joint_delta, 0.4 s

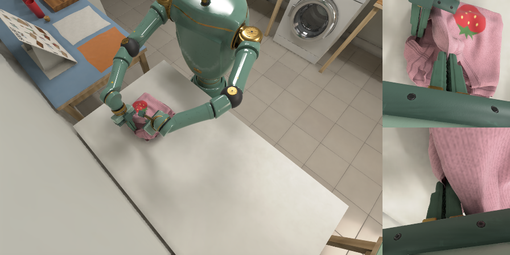R joints 90 7 -79 38 -112 84 93, 686 -50 59, 11 38 -92, -99 4 -10, 2. L joints 99 21 -92 58 -71 77 -86, 628 31 140, -6 -70 -71, -100 3 6, 3. Torso joints 250. Base. Camera 829 454 948, -33 -26 -91, -58 81 -2

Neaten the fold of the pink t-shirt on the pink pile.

R511520500546500513516499 L500500500499500501500497 B500500500
